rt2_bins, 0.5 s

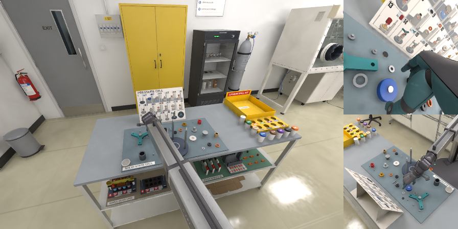R 824 343 56, 0 -18 -98, 100 3 0, 46, tips 15 3 122, 15 92 122, 6 37 87, -9 31 78, -18 32 71. Base. Camera 42 177 757, 82 4 -57, 5 -100 0

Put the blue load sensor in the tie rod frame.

0 125 127 108 128 128 128 147 128 132 128 128 125 129 128 128 128 128 128 128 128 128 128 128 128 128
